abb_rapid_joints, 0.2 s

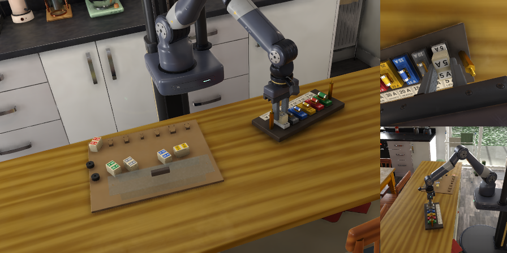R joints -23 52 70 0 57 8, 555 214 62, 1 0 -100, 26 -96 0, 26. Torso joints 548. Base. Camera 1523 -341 823, -79 20 -58, 30 95 -9
MoveAbsJ [-23.4,52.0,70.4,-0.3,56.8,8.3], vmax, fine, tool0;
g_MoveTo 25.5;
Set_torso [548.1];
Set_base [0.0,0.0,0.0];

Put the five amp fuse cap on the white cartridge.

MoveAbsJ [-23.5,53.4,70.6,-0.3,55.3,8.3], vmax, fine, tool0;
g_MoveTo 0.4;
